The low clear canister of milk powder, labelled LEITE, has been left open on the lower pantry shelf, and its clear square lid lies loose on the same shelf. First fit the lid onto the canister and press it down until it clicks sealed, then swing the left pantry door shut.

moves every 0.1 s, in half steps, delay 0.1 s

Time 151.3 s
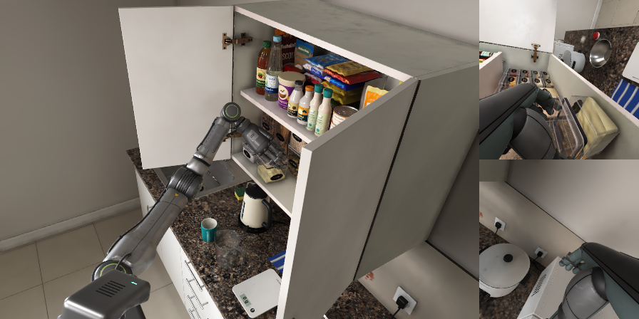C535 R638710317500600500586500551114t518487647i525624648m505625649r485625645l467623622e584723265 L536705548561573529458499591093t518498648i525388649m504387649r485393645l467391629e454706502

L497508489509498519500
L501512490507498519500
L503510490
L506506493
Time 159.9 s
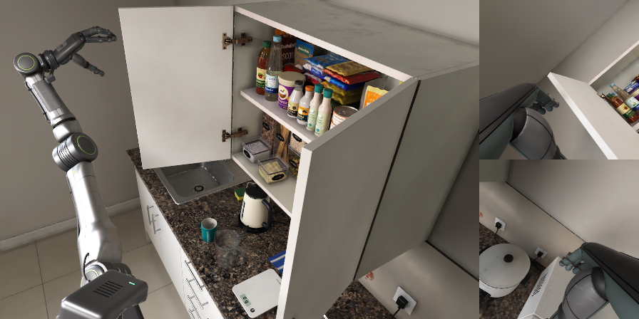C535 R638709317500600500586500551114t518487647i525624648m505625649r485625645l467623622e584723266 L384610566574544551463590477114t518513647i525378649m505375649r485375645l467377622e372664488

L553508545465492485500
L557498507467498490500
L558486459470506495500
L550478423479510502500
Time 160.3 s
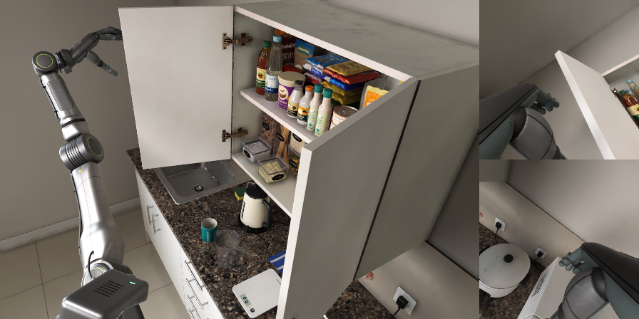C535 R638710318500600500586500551114t518487647i525624648m505625649r485625645l467623622e584723266 L393612572576548544471585456114t518513647i525378649m505375649r485375645l467377622e376668491

L539478412484512506500
L528480412489512507500
L524484413493512508500
L526486406495512511500i501498499
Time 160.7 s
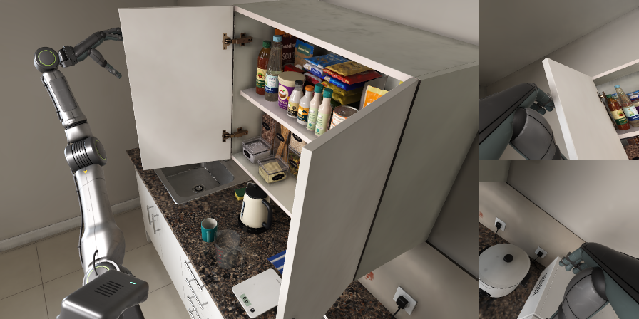C535 R638709317500600500586500551114t518487647i525624648m505625649r485625645l467623622e584723266 L400609558577555534466579450114t518513647i524378649m505375649r485375645l467377622e376670493

L530488398494510513500
L538488388495510515500i501497499
L546488382497510516500
L558488382500512513500
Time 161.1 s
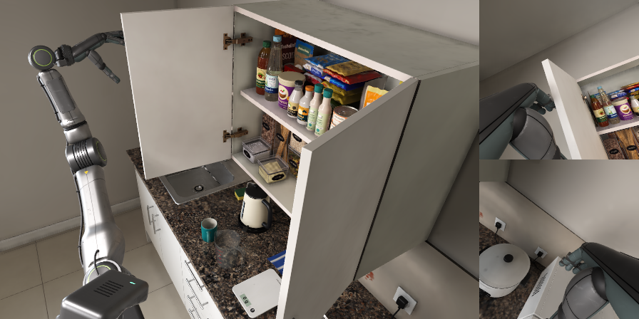C535 R638710317500600500586500551114t518487647i525624648m505625649r485625645l467623622e584723266 L406608540573562528457575450114t518513647i525379649m505375649r485375645l467377622e377671493

L571490388501512511500
L584492400502514509500i501496499
L595492412502516507500
L605492423503518503500
